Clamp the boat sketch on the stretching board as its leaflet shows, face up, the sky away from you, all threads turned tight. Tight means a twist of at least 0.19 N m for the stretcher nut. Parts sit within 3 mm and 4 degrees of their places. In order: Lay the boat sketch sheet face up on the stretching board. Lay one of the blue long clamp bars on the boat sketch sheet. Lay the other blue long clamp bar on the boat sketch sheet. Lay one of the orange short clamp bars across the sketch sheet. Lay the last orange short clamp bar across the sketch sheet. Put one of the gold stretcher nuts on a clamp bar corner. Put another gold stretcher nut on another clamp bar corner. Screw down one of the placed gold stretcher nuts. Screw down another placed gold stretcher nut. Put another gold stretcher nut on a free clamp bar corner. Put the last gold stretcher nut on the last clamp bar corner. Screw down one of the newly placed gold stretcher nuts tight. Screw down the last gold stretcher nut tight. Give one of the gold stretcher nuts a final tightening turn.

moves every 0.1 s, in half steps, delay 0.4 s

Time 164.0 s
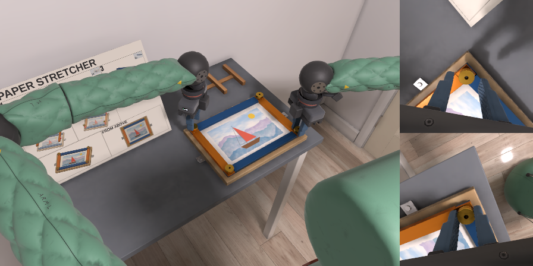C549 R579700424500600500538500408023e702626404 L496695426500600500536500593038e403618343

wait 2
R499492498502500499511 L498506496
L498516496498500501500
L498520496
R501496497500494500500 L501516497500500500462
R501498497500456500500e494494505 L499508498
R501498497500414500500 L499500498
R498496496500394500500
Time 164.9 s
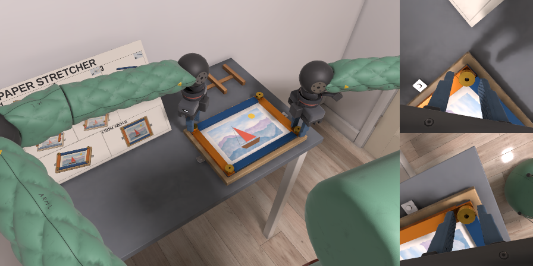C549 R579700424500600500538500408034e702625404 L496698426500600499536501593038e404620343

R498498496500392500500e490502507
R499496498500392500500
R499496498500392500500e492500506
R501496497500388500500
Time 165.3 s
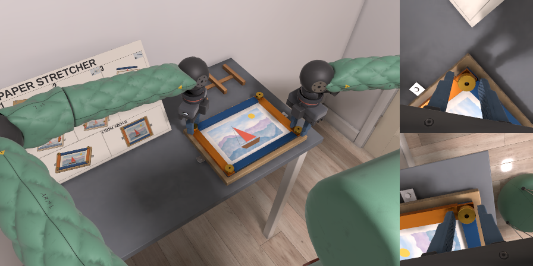C549 R579700424500600500573500432034e702625404 L496700426500600499536501593038e404620344

R500496496500390500500e492494506
R500498496500390500500
R499496498500390500500
R499496498500392500500
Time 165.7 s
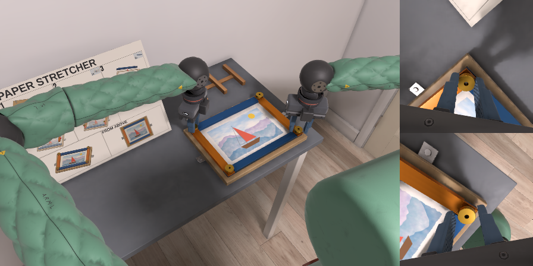C549 R579700424500600500600500506034e702625404 L497700426500600500536500593024e404621344

R499496498500390500500e492498506
R498498496500390500500 Le509502509
R499496498500388500500
R499496498500388500500
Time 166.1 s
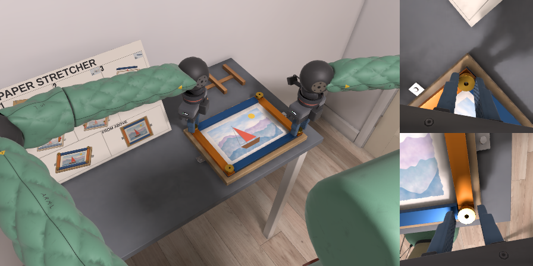C549 R579700424500600500564500577034e702624404 L497700426500600500536500593024e404621344

R501498497500390500500
R498496496500390500500e492500506
R498496496500390500500
R499496498500390500500e492498506
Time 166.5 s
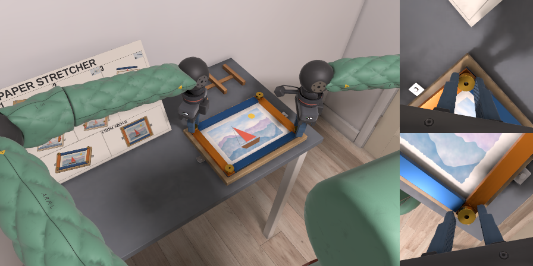C549 R579700424500600500487500599034e702624404 L497700426500600500536500593024e404620344

R501496497500390500500
R501496497500390500500e492494506
R498498496500388500500
R499496498500388500500
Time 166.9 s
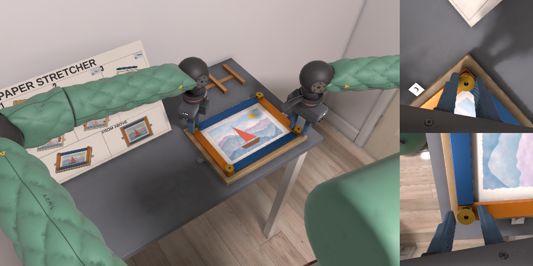C549 R579700424500600500419500559034e702624404 L497700426500600500536500593024e404620343

R499498498500390500500e490498507
R499496498500392500500
R499496498500390500500
R500498496500392500466
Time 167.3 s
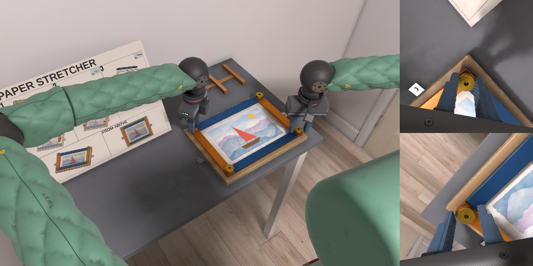C549 R579700424500600500402500480034e702623404 L497700426500600500536500593024e404620344

R501496497502422499500e490494507
R499496498502466499500
hold
hold
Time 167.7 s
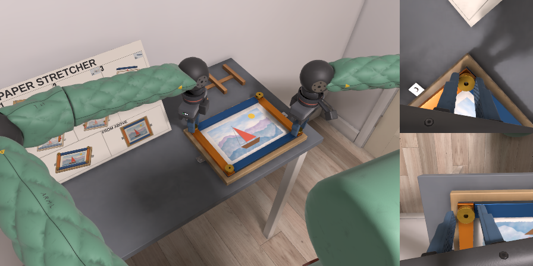C549 R579700424500600500447500415034e702623404 L497700426500600500536500593024e404620344

hold
hold
hold
R498496496500546500500 L500496496500540500500
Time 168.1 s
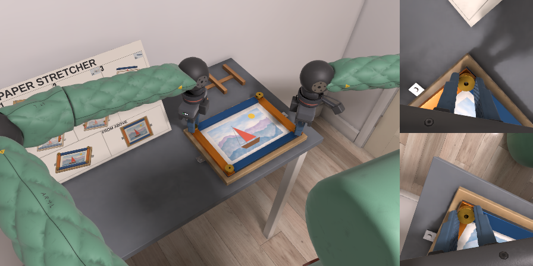C549 R579700424500600500470500405023e702622404 L497700426500600500536500593024e404620344

R498496496500592500500 L498496496500582500500
R498496496500610500500 L500496496500604500500
R498496496500610500500e490502507 L499496494498604501500
R498496496500612500500 L497496495498606501500e505506506
R498496496500610500500 L498498496500602500500
R498496496500612500500 L498498496500574500500
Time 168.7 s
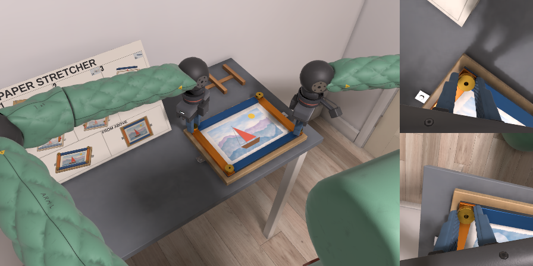C549 R579700424500600500433500425023e702623404 L497700427500600500567500574026e404621343

R498496496500610500500e492500506 L498498496500532500500
R498496496500610500500
R498496496500610500500
R498496496500612500500e490502507
